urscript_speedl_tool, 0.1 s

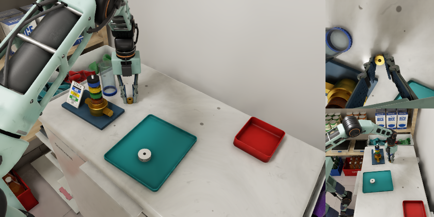R -112 581 724, 1 100 0, 99 -1 13, 23. Base. Camera 605, 2 66 75, 100 -3 0

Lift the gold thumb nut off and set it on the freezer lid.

speedl(in_tool([0.001, -0.002, 0.005, 0.00, 0.00, 0.00]), a=5)
rq_move(230)
set_base([0.000, 0.000, 0.00])
